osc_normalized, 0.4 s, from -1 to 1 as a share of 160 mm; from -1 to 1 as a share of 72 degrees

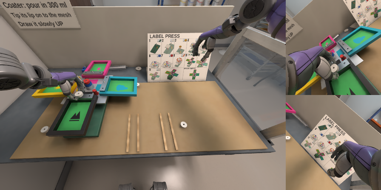R 618 -304 229, 0 0 -100, 97 25 0, 39, tips 15 20 124, 24 73 125, 6 74 125, -10 40 66. L 458 264 154, 0 0 -100, -100 8 0, 31, tips 14 -24 124, 24 -70 125, 7 -70 125, -10 -40 66. Base. Head -3 50. Camera 176 -3 464, 65 -3 -76, -4 -100 0

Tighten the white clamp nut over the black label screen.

[0.000, 0.000, 0.000, 0.000, 0.000, 0.000, 0.18, 0.000, 0.000, 0.000, 0.000, 0.000, 0.000, 0.000, 0.000, 0.000, 0.000, 0.000, 0.000, 0.004, 0.000, 0.001, -0.004, 0.001, 0.628, 0.35, 0.000, 0.000, 0.000, 0.000, 0.000, 0.000, 0.000, 0.000, 0.000, 0.000, 0.000, 0.000, 0.000, 0.000, 0.000, 0.000, 0.000]
